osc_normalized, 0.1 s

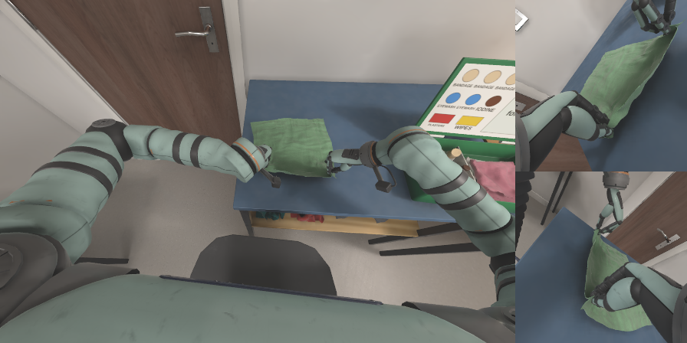R 403 -188 870, 0 0 -100, 44 90 1, 0, tips 11 37 104, 18 42 105, 3 37 103. L 401 21 868, 0 0 -100, -96 26 0, 0, tips 12 -33 105, 19 -42 105, 2 -39 105. Base. Head 6 54. Camera 132 6 1342, 46 6 -88, 10 -99 -1

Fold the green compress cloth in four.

[-0.036, 0.000, -0.044, -0.005, -0.002, 0.013, 1.00, 0.000, 0.000, 0.000, 0.000, 0.000, 0.000, 0.000, 0.000, 0.000, -0.032, 0.000, -0.044, 0.000, 0.000, 0.000, 1.00, 0.000, 0.000, 0.000, 0.000, 0.000, 0.000, 0.000, 0.000, 0.000, 0.000, 0.000, 0.000, 0.000, 0.000]
